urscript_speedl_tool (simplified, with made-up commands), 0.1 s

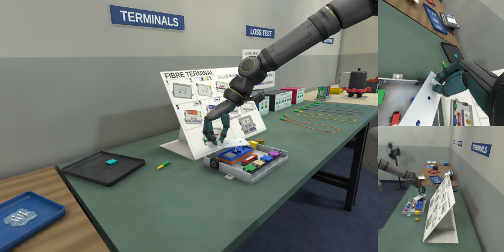R 73 209 588, 1 100 -1, -100 1 -8, 6, tips 13 29 104, 20 47 106, 6 49 105. Base. Camera 292, -1 27 96, 100 5 0

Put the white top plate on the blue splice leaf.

speedl(in_tool([-0.017, -0.051, 0.008, 0.02, -0.01, -0.69]), a=5)
rq_move(255)
set_thumb([0.000, 0.000, 0.000])
set_index([0.000, 0.000, 0.000])
set_middle([0.000, 0.000, 0.000])
set_base([0.000, 0.000, 0.00])
